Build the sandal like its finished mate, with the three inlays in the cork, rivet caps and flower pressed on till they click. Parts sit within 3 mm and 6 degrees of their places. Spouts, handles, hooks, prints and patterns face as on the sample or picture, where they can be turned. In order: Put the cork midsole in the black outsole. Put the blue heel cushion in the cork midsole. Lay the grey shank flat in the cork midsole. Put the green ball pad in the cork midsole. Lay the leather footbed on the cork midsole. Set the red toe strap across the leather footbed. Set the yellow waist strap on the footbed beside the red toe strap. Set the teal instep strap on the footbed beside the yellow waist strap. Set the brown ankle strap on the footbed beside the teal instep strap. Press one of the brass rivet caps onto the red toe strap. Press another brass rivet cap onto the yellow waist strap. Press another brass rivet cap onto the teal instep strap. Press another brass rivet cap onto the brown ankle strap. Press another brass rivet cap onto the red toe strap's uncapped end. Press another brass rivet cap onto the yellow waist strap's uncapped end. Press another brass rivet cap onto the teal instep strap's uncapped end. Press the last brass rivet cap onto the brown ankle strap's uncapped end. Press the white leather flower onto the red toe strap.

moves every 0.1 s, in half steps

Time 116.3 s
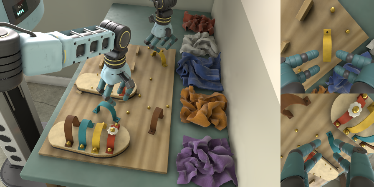C543 R485637388500600501421500438026t519479631i519521631m481521631r481479631e440561332 L526650476500600500585500553030t518523609i519477609m481477609r481523609e470575526

R481494373498424500500
R482496387498432500500
R485498407498444500500
R489498437498460500500
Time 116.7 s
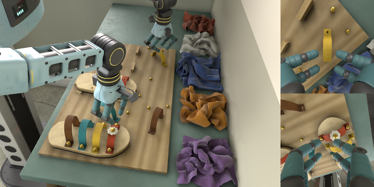C543 R483637370500600500449500414026t519479631i519521631m481521631r481479631e427562322 L526650476500600500585500553030t518523609i519477609m481477609r481523609e470575526

R493498465
hold
hold
hold
hold
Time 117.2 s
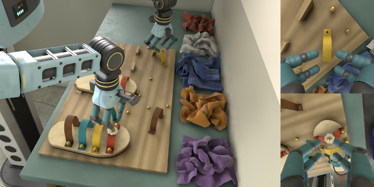C543 R482637367500600500454500411026t519479631i519521631m481521631r481479631e424562321 L526650476500600500585500553030t518523609i519477609m481477609r481523609e470575526

Rt500499500m500501500
Rt500492502i500508502m500508502r500492502
Rt500477504i500523504m500523504r500477504
Rt500465502i500536502m500536502r500464502
Rt500466498i500537498m500536498r500463498
